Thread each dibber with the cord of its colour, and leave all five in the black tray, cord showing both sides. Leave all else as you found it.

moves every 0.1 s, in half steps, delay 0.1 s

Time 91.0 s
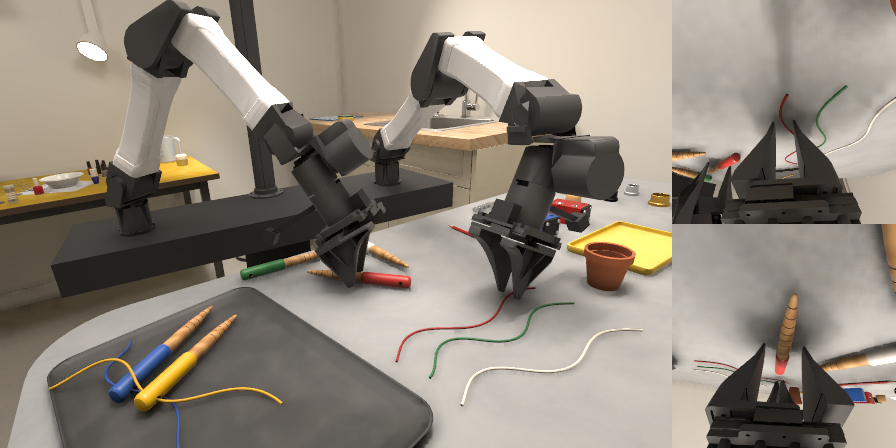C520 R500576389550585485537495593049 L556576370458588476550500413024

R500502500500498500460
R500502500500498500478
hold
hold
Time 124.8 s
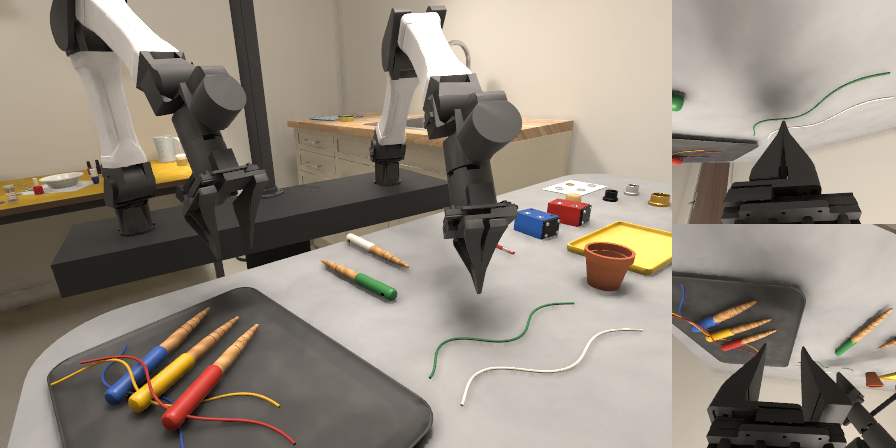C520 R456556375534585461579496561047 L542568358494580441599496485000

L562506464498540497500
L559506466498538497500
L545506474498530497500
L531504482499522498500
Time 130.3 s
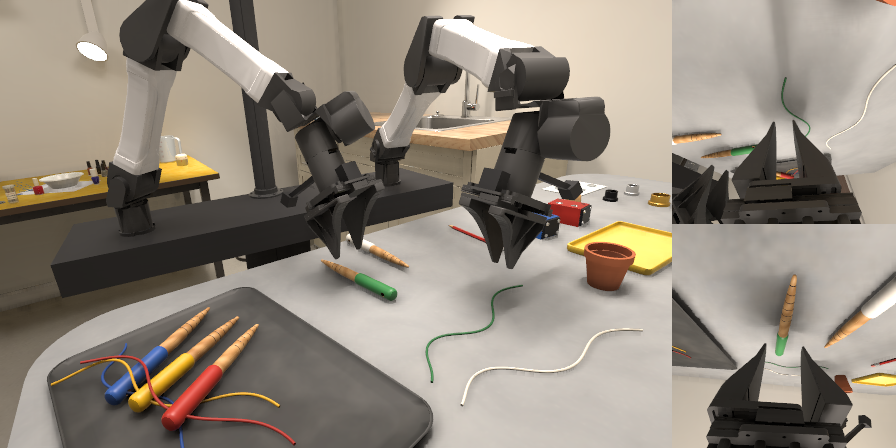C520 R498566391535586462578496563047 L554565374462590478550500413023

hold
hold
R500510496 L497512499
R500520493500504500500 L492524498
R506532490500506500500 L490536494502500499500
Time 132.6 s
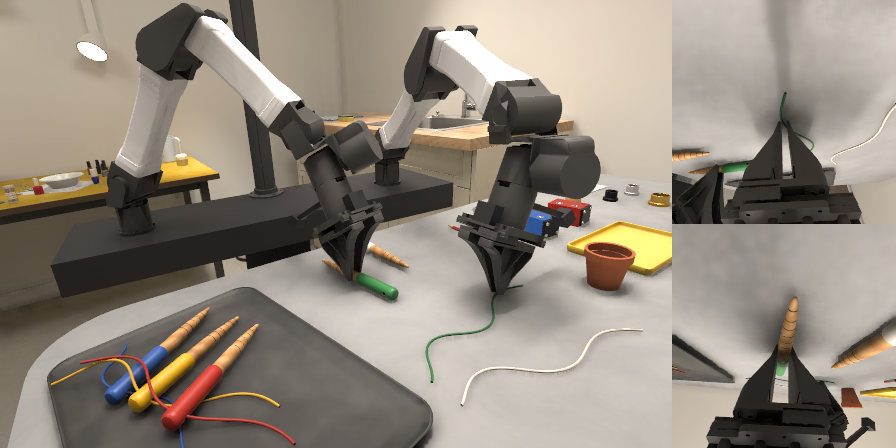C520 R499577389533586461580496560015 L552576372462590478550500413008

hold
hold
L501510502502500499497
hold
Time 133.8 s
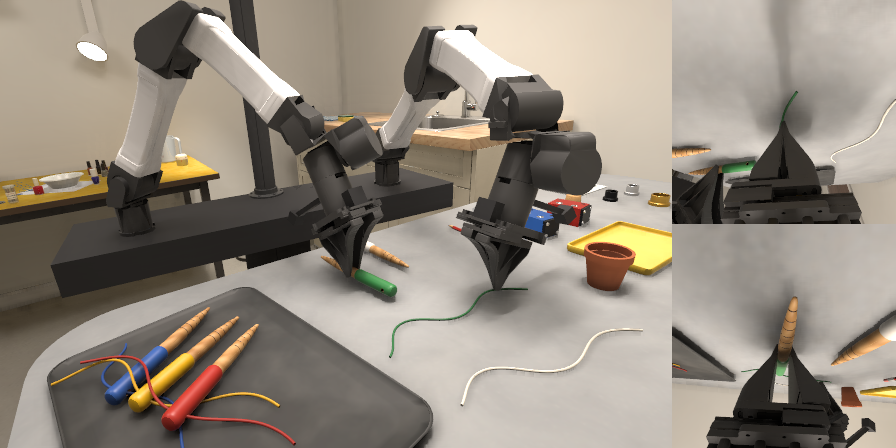C520 R499574389533586461580497560015 L552574372462590479550501413000

R502448499 L503448501
R500458500 L503458501
R499470498 L501470502
R499482498
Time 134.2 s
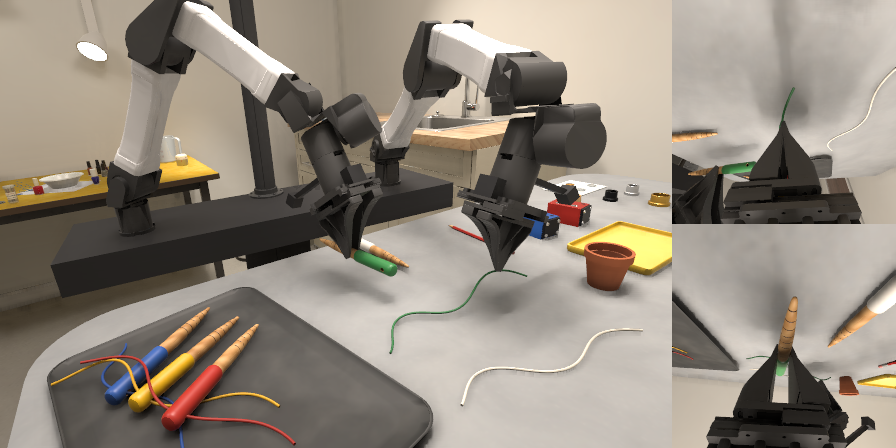C520 R499566389533586461580497560015 L552566372462590479550501413000

L502490499
L502494499
hold
hold
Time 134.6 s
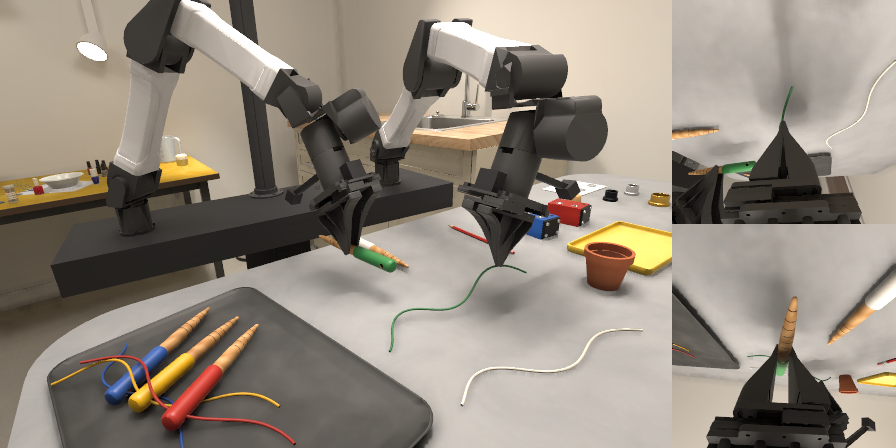C520 R499565389533586461580497560015 L552565372462590479550501413000

hold
hold
hold
hold
hold
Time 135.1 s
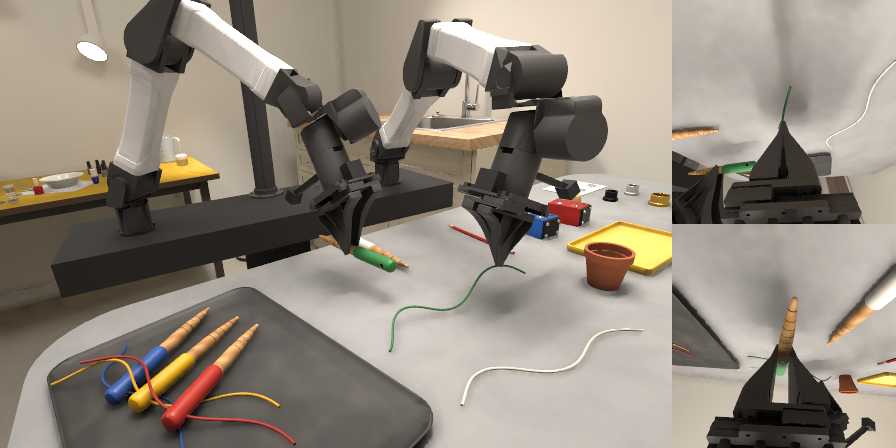C520 R499565389533586461580497560015 L552565372462590479550501413000

hold
hold
hold
hold
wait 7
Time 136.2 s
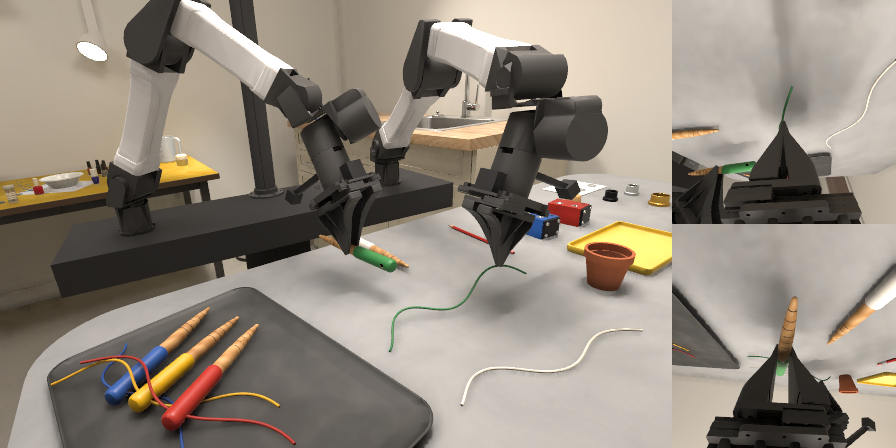C520 R499565389533586461580497560015 L552565372463590479550501413000

hold
hold
hold
hold
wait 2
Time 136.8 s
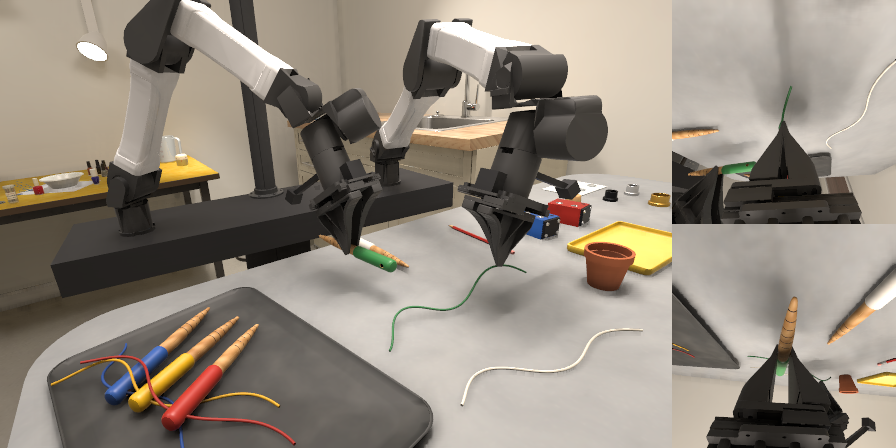C520 R499565389533586461580497560015 L552565372463590479550501413000

hold
hold
hold
hold
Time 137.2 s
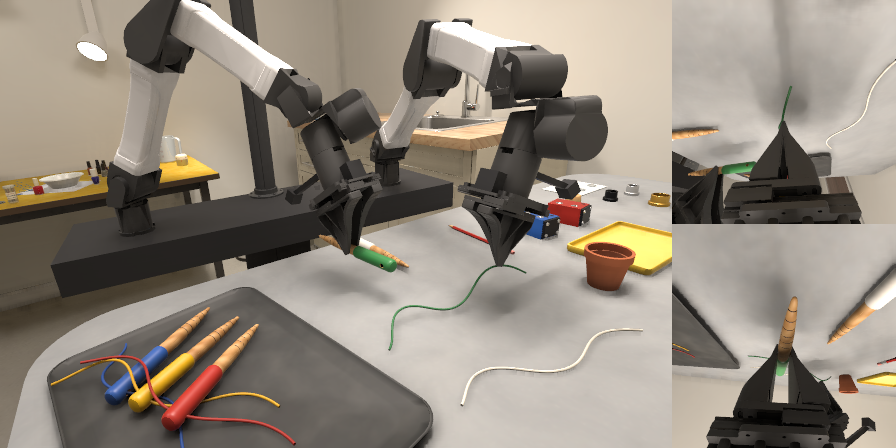C520 R499565389533586461580497560015 L552565372463590479550501413000

hold
hold
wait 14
R505494501499496498500 L498498504503494501500
R511488507500488500500 L495496507505488501500
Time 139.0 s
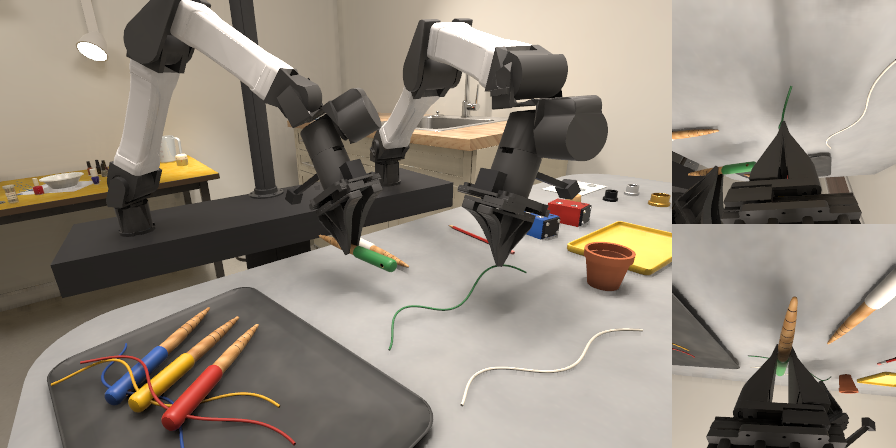C520 R499565389533586461580497560015 L552565372463590479550501413000

R522482518500476500500 L490494515508478502500
R529478527502464499500 L485490518511472503500
R533478534503458501500 L482488522514466504500
R534478536502456503500 L482488522515462503500
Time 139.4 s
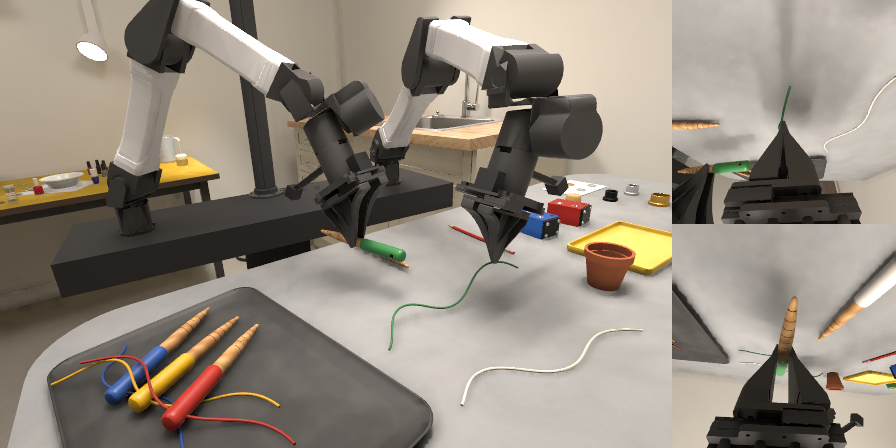C520 R502562392538586466571496570015 L550564375464591479560506420000

R535478537502456503500 L481488523516460504500
R534478538501454502500 L481490523516462504500
R533478537503454501500 L482490524515462503500
R533478537503454501500 L482490524515462503500
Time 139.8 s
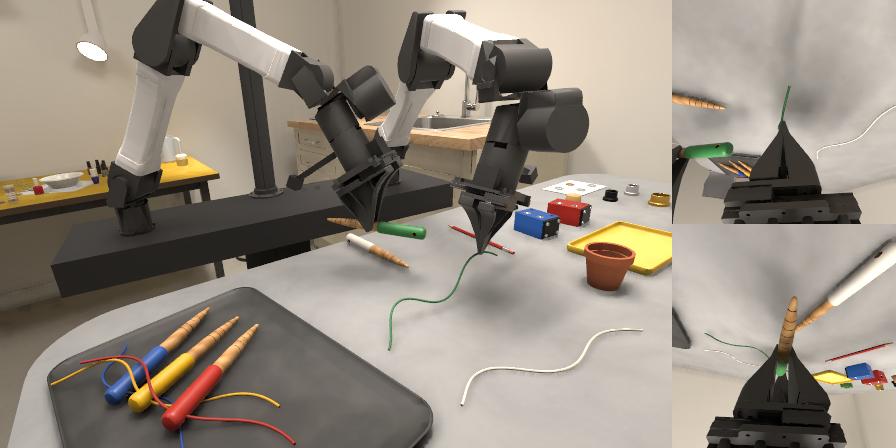C520 R509558399545587479549496587015 L547562379466592481576515437000

R533478537502456503500 L482488524517460502500
R530478536502458503500 L482488524518462503500
R524482530501466502500 L482490524518462503500
R517488522501476502500 L480490525516462504500
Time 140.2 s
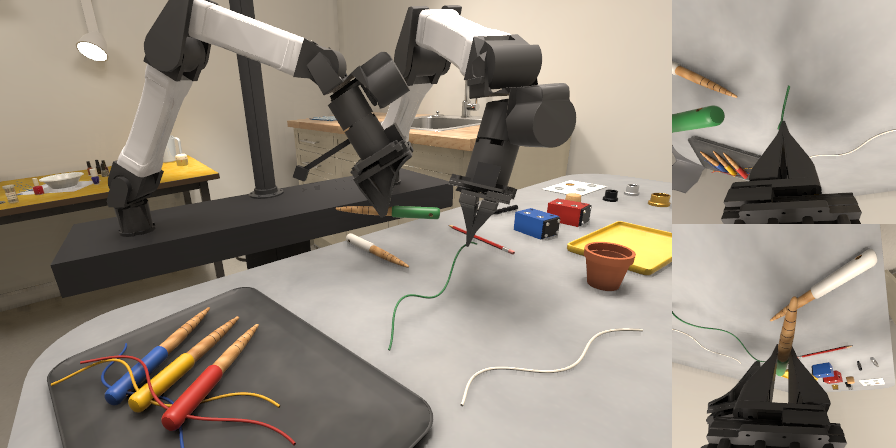C520 R515553405548588493524495597015 L543561383468593482589523460000

R510496513501486502500 L480490525515462503500
L482488524515464503500
L487490517513472502500
L491492512510480501500
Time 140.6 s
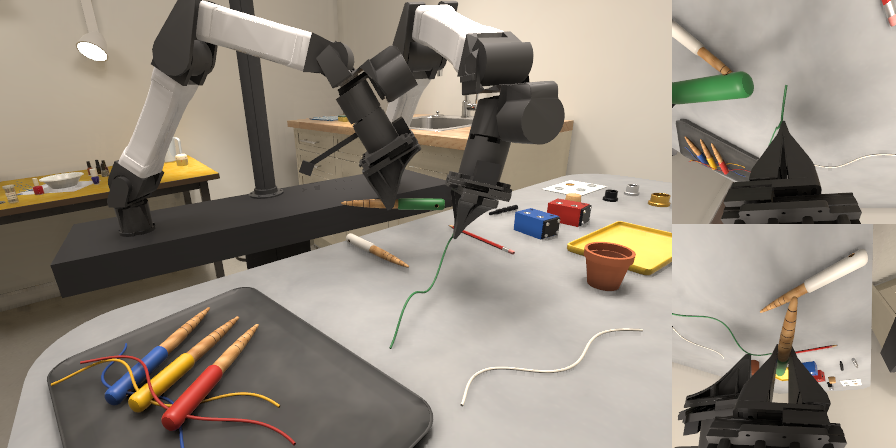C520 R517552408548588498513495599015 L539559388470594484595528484000

L495496507504488500500
hold
L499498503
hold
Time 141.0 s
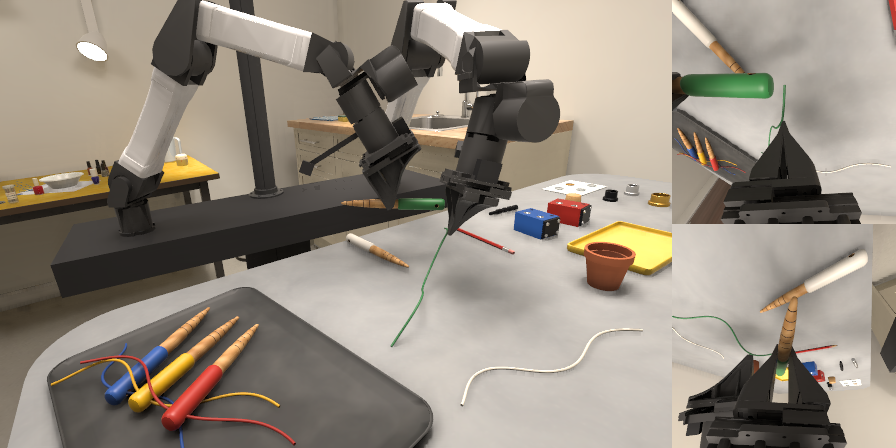C520 R517552408548588498513495599015 L538558389470594485595529494000

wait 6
R496512505493498495500
R489524509483500491500
R483536510477500488500
R486542508474502487500
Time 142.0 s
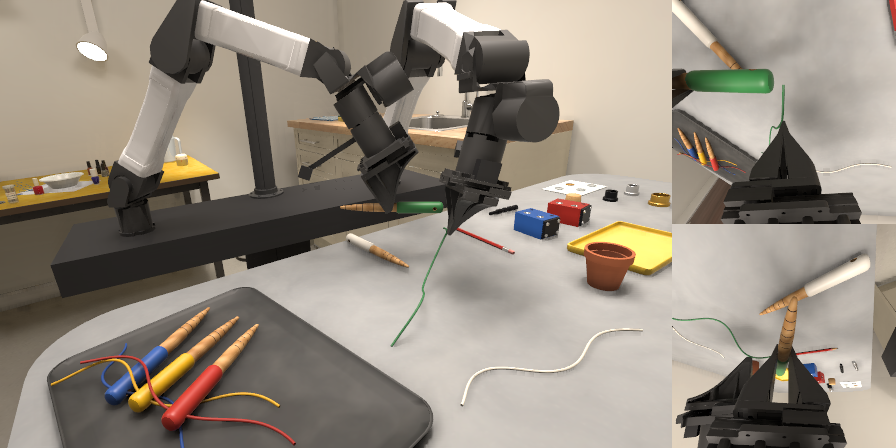C520 R516554409549587495513499599015 L538558389470594485595529494000

R503546505481502490500
R522544501488502495500
R535530496
R533520490
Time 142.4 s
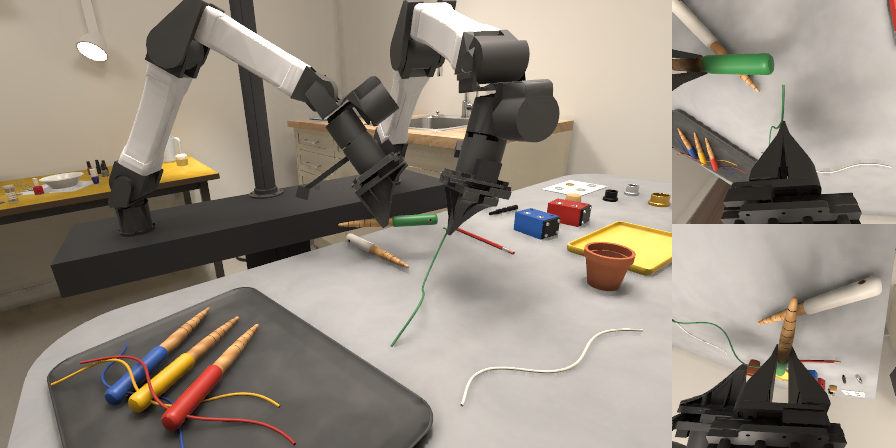C520 R516562410554583484514510598015 L538558389470594485595529494000

R525506488
R514500488
hold
hold
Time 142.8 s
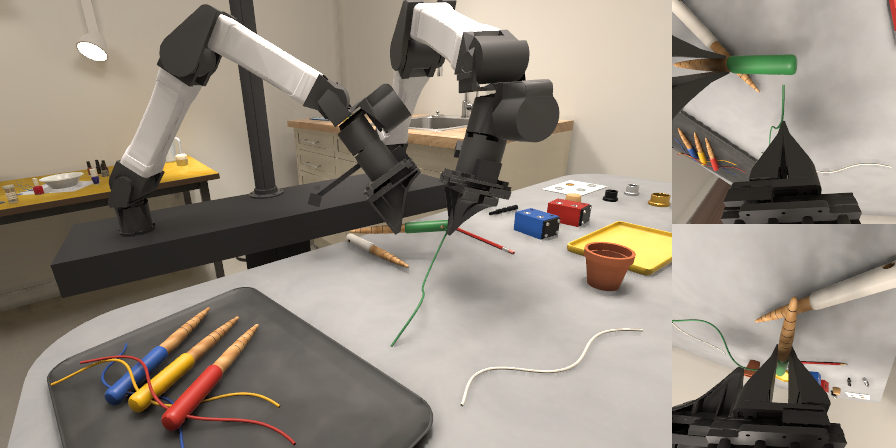C520 R521564408554582483515510598015 L538558389470594485595529494000

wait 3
R499500494
R498500489
hold
R498502497500498500500
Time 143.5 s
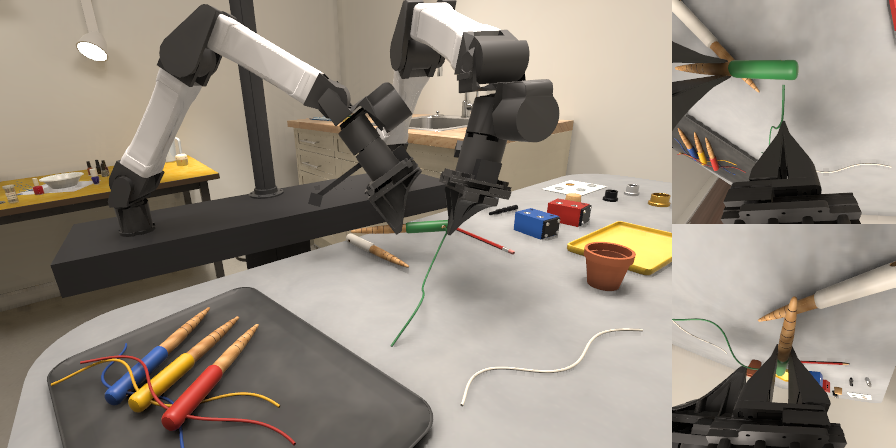C520 R521564407554582483515511598015 L538558389470594485595529494000

hold
hold
R502498499
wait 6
R502496499
R502494499
R501494497
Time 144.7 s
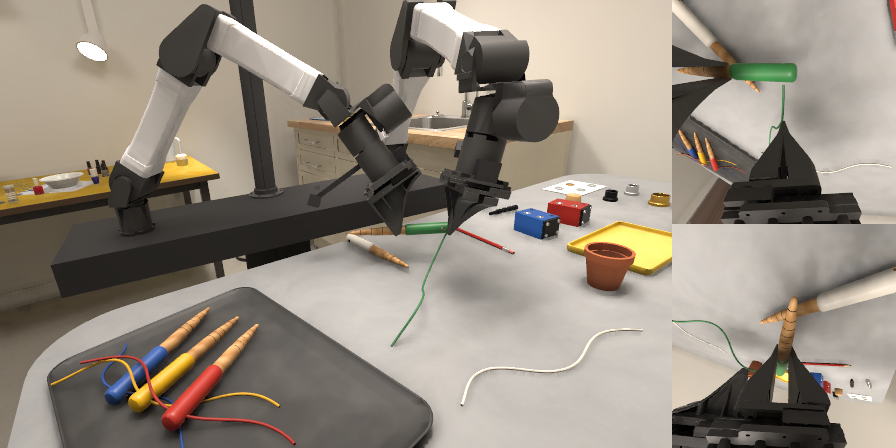C520 R520564407554582483515511598015 L538558389470594485595529494000

hold
R501496495
R501494495
R499494494
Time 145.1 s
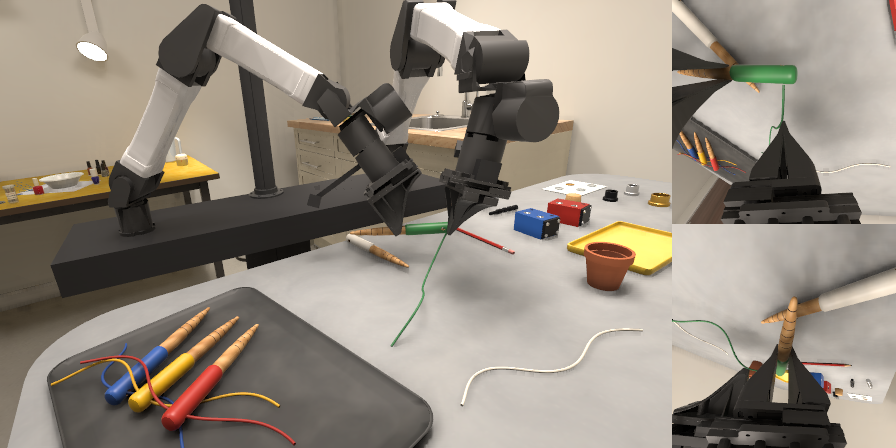C520 R520564406554582483515511598015 L538558389470594485595529494000

R500494496
R499494494
R498492492
R497490488
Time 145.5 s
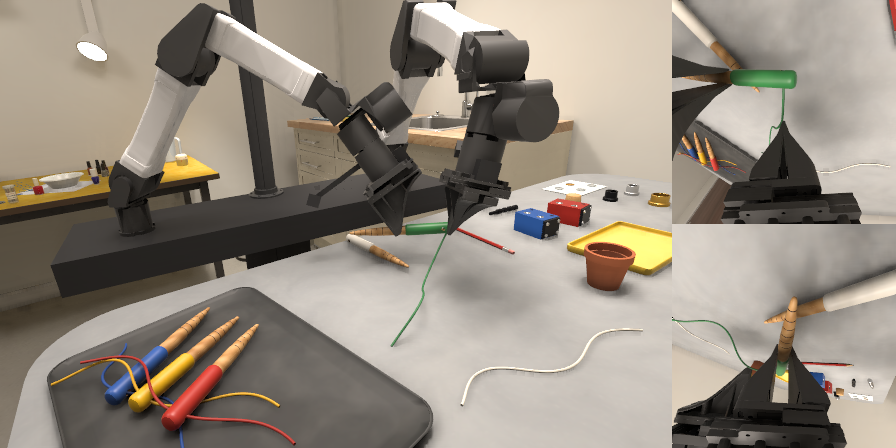C520 R520563405554582483515511598015 L538558389470594485595529494000

R498490480
R495490475
R496488472
R497488471
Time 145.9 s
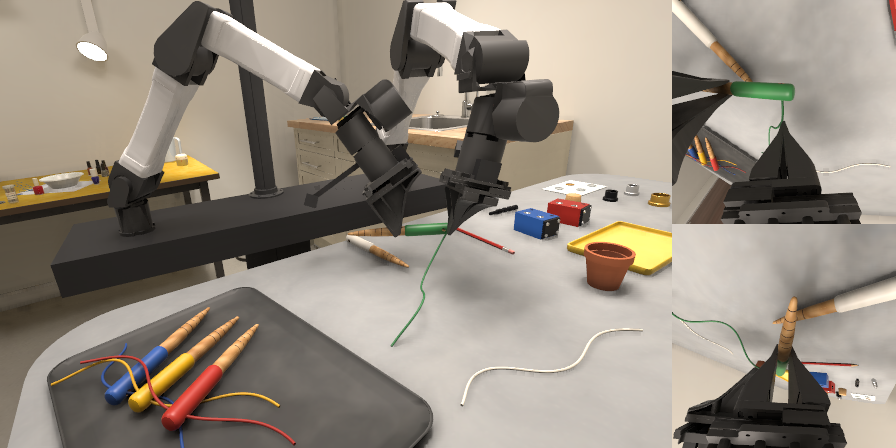C520 R519562401554582483515511598015 L538558389470594485595529494000

R496492470
R497492471
R498494480
hold
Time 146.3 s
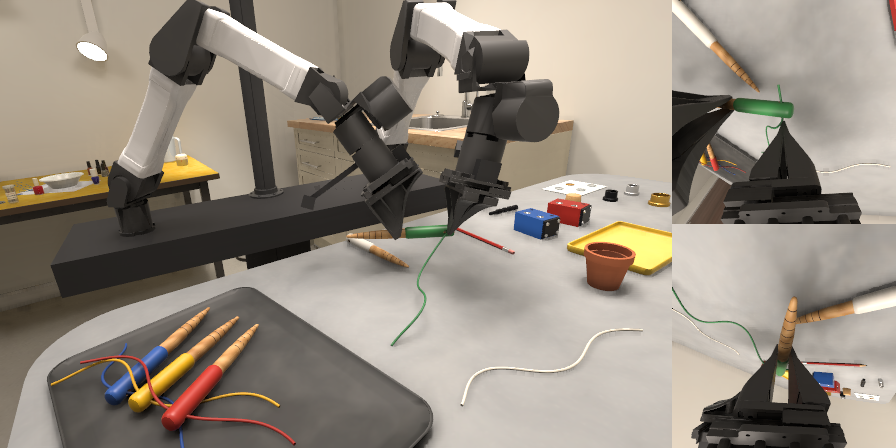C520 R519561396554582483515510598015 L538558389470594485595529494000

hold
hold
hold
hold
hold
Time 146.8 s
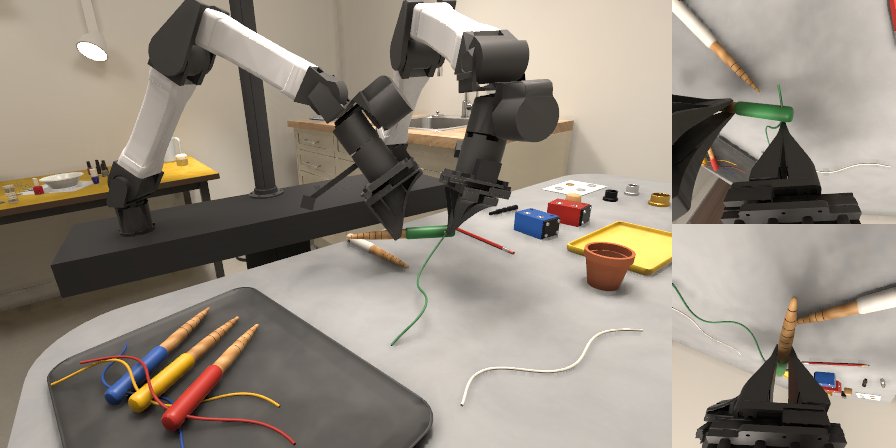C520 R519561395554582483515510598015 L538558389470594485595529494000

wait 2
L500498500502498499510
L500498500502498499509
hold
L501500502500500500500
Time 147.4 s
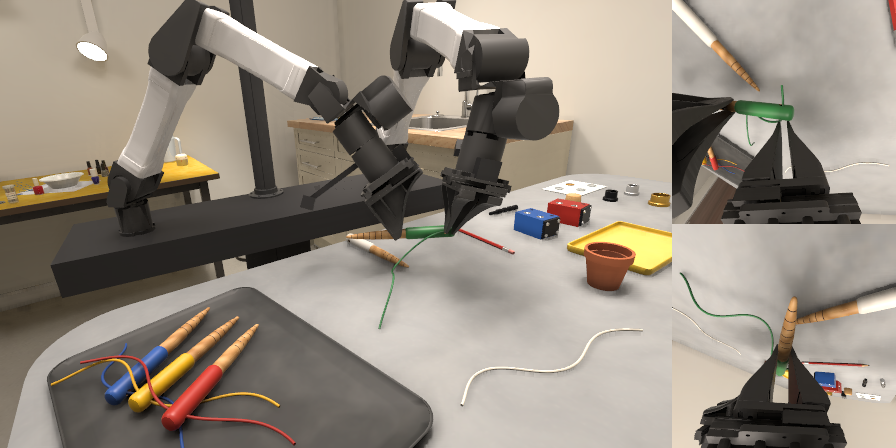C520 R519561395554582483515510598015 L538558389470594485595529494008

hold
L501494502
L501484502
L500476504496500500505
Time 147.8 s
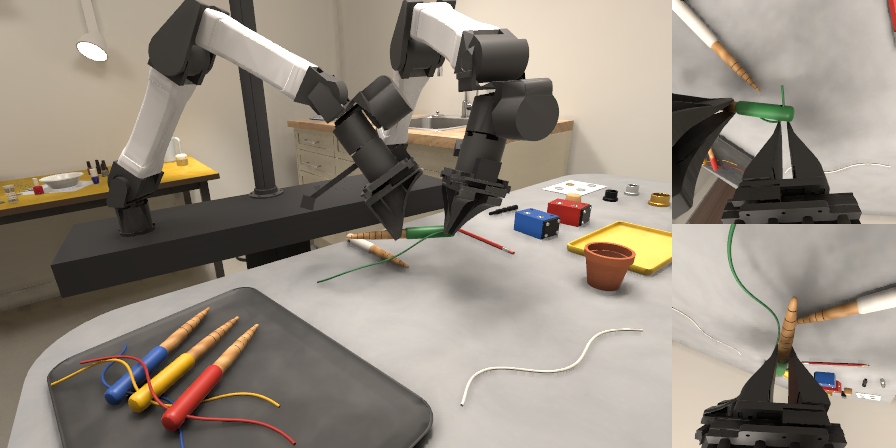C520 R519561395554582483515510598015 L538557389470594485595529494008

L501470509490500503508
L498476517481500507500
L497486523471498510505
L497494527465498511500
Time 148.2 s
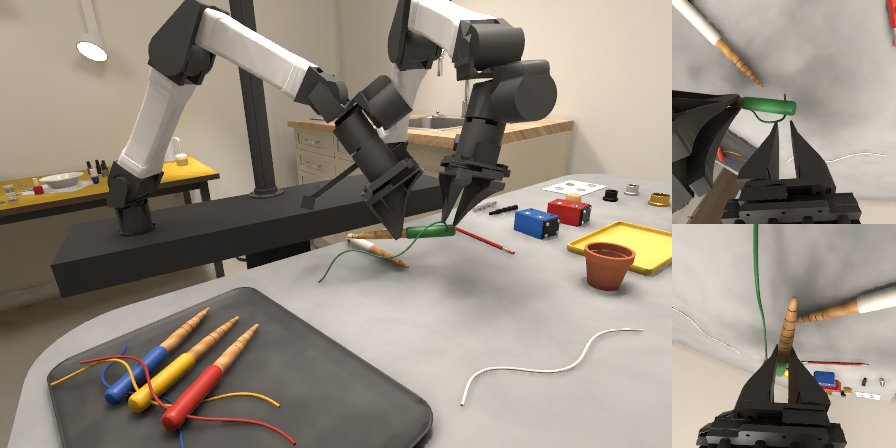C520 R519561395555582483515510598015 L538554390469592477595530492021

L495498528460498511505
L496500530460498511500
L499500531461498513500
L500500528465500511500
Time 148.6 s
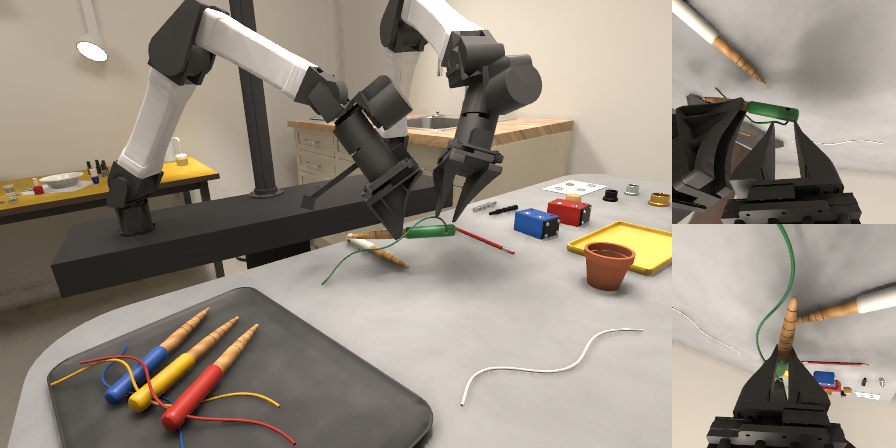C520 R519561395555582483515510598015 L538553395463581454593534486026

L497498523473500509500
L497498515482500506500
hold
hold
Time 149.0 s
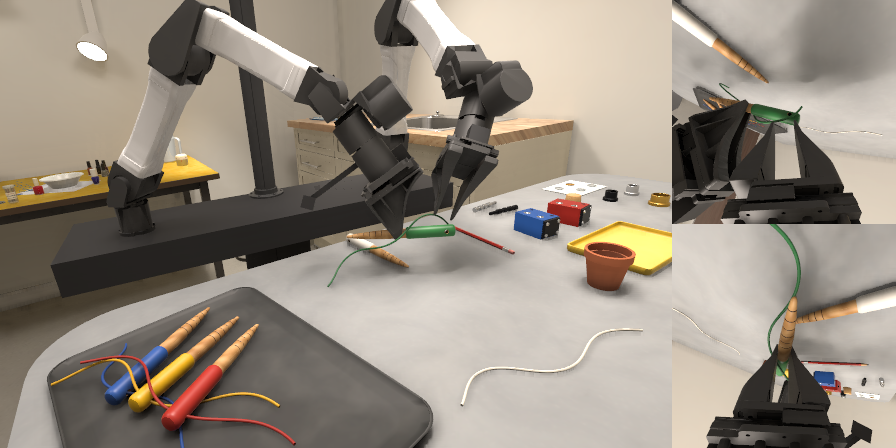C520 R519561395555582483515510598015 L538553399460571442591536481026

hold
hold
hold
hold
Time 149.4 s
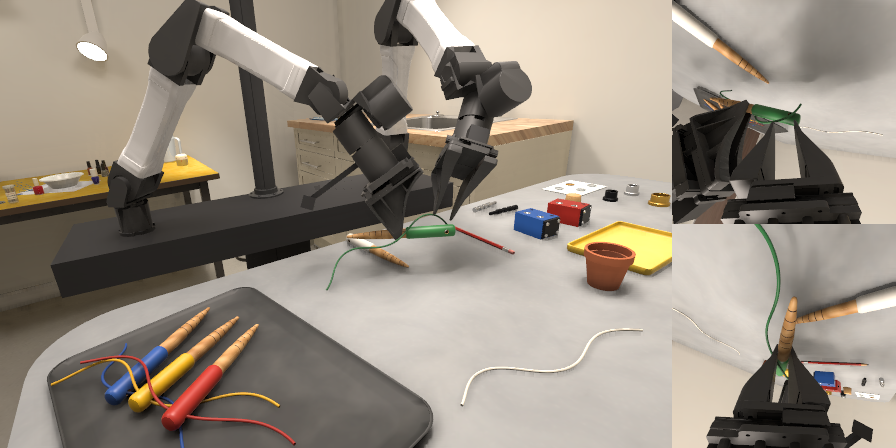C520 R519561395555582483515510598015 L538553399460571442591536481026

L504504500
L510512501
L509520499
L505526497
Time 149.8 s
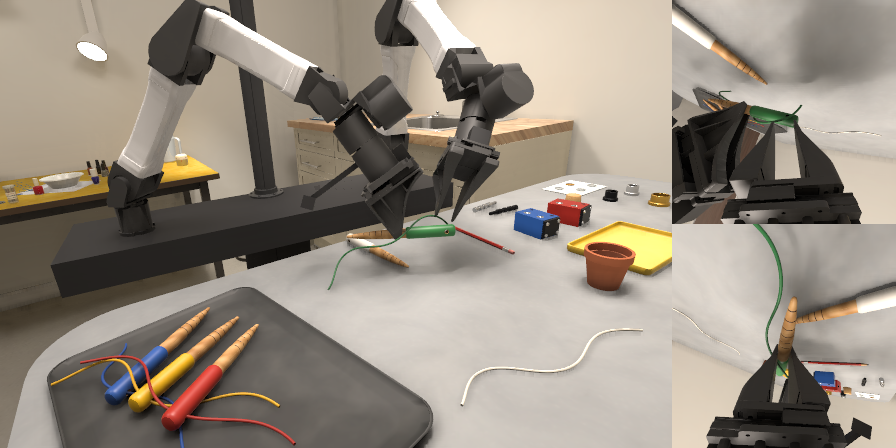C520 R519561395555582483515510598015 L539555399460570441591536481026

L500526496
L495520496
L496512498
hold
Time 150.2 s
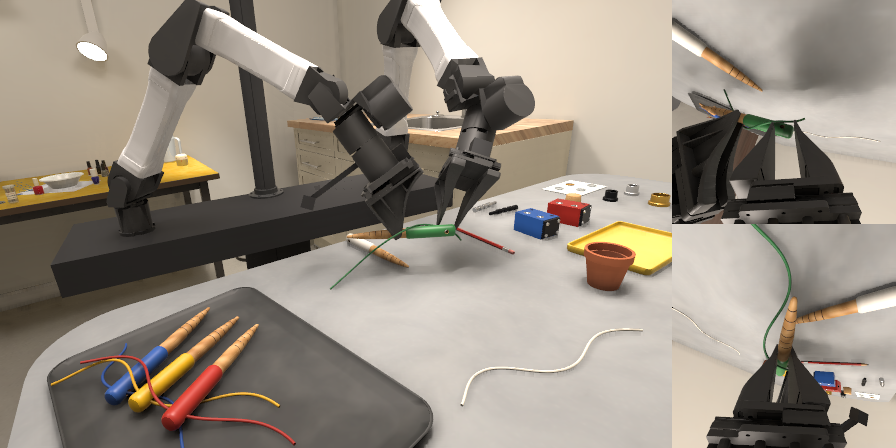C520 R519561395555582483515510598015 L539559399460570441591536480026

L499502498498500501500
L499502498498500501490
L497502499498500501490
L497500499500500500490
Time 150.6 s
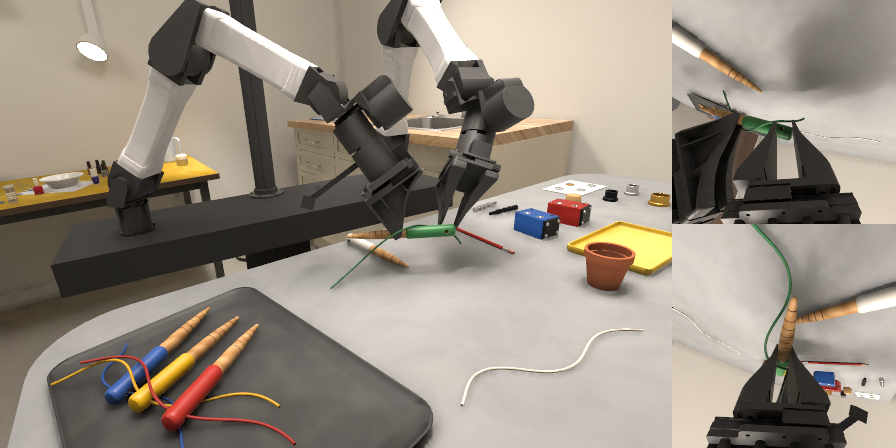C520 R519561395555582483515510598015 L539559398460570441591536480016

L499500498500500500492
L499500498500500500494
hold
hold
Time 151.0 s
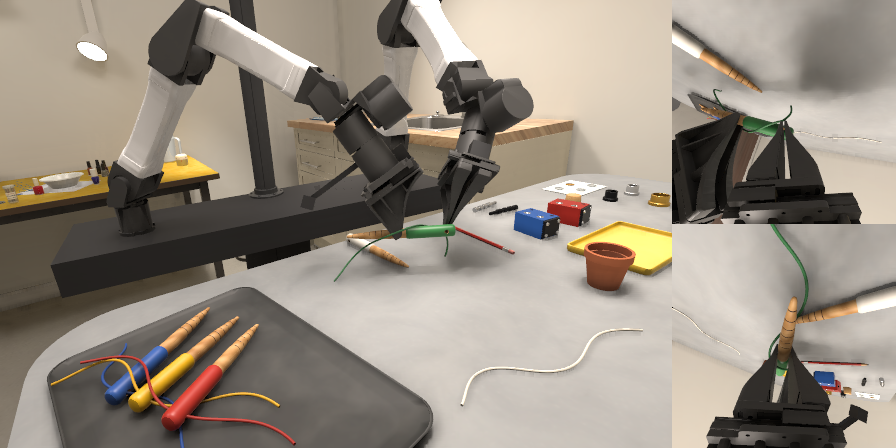C520 R519561395555582483515510598015 L539559398460570441591536480002

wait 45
R498496492 L501498506
R496490486 L503496512
R498482476 L502494524
R498476469 L503492533
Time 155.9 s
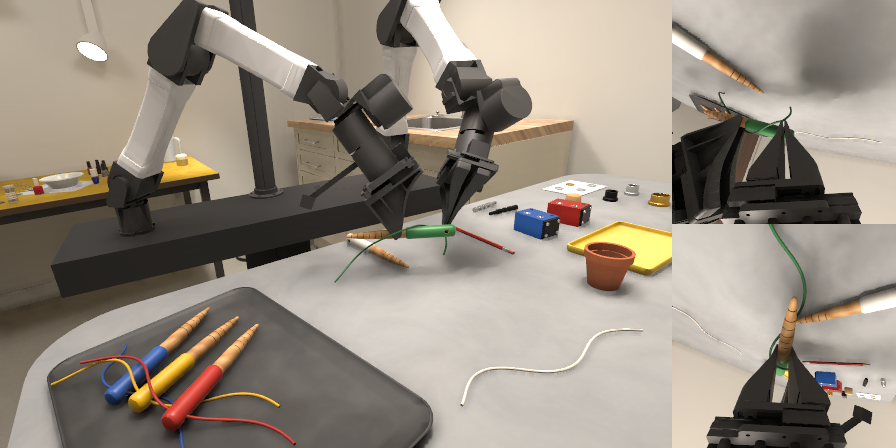C520 R518561394554582483515510598015 L539559400460570441591536480002

R498470464 L504490539
R496470461 L505488541
R495470459 L503490542
R496472461 L501490541
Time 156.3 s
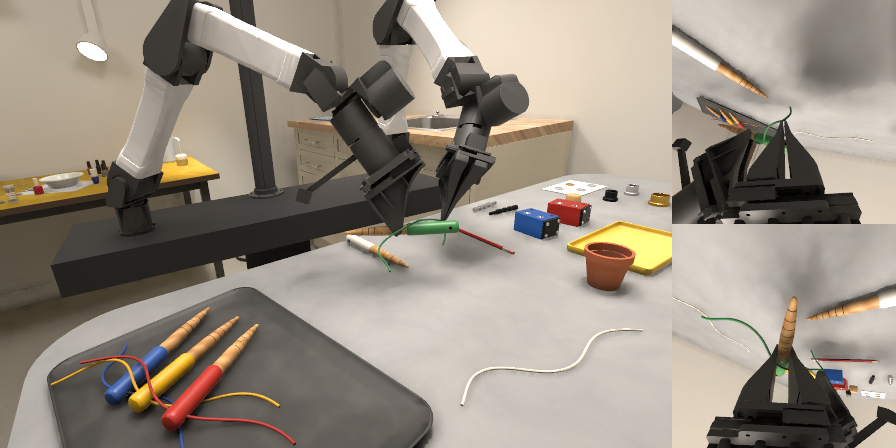C520 R518556387554582483515510598015 L541557406460570441591535480002

R498476469 L499492535
R499484478 L500494523
L498496513
R500498496
